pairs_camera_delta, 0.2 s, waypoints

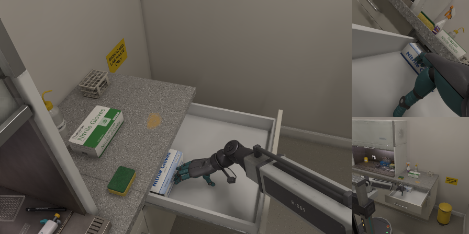R 72 266 1140, -17 70 69, -99 -10 -14, 93, tips 15 -28 111, 21 121 107, 4 123 111, -13 120 110, -30 117 85. Camera 1015, -6 -71 -70

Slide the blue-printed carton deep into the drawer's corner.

position x=+2 y=-3 z=-4 rotation rx=+0.0 ry=-0.1 rz=-0.3 thumb thumb_x=+0 thumb_y=+3 thumb_z=+3 index index_x=+0 index_y=-3 index_z=+2 middle middle_x=+0 middle_y=-2 middle_z=+3 ring ring_x=+0 ring_y=+1 ring_z=+0 little little_x=+1 little_y=-3 little_z=+3
